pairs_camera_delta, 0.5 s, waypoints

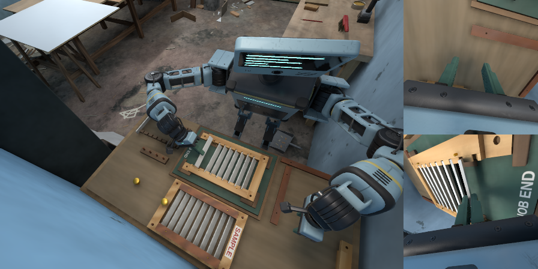R -3 83 833, 64 61 46, -63 9 77, 4. L 319 289 589, 6 56 83, 47 -75 47, 45. Base. Camera 1675, -6 -55 -83

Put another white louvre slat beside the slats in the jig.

R: position x=+5 y=+8 z=+3 rotation rx=-1.3 ry=+0.4 rz=+1.6 grip=-4 | L: position x=+0 y=+0 z=+0 | base forward=+0 left=+0 turn_left=+0.0
